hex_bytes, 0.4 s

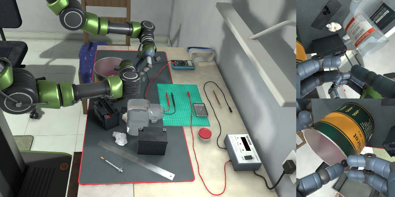R -82 677 872, -34 71 62, -21 58 -78, 4, tips 0 -11 129, 12 11 130, -12 9 130. L 7 685 895, -28 64 -72, 53 -52 -67, 14, tips 0 16 130, 12 -15 130, -12 -15 131. Base. Camera 862, 5 67 74, 100 -7 0

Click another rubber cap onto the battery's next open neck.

7D09B884C4F6965779FC48008008008008008008008008008B17E0919A9399C969E35800800800800800800800800800800800800
